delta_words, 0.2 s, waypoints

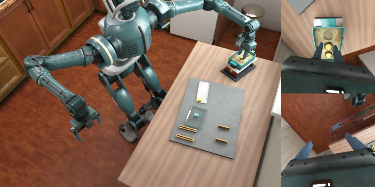R -317 992 558, 0 100 0, 70 0 71, 110. L 528 1084 1083, 0 100 -1, -40 1 92, 32. Base. Camera 1221, -6 79 61, 100 8 0

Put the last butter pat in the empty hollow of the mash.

R right 0 L left 39 up 18 near 34 cw 5 B500500500
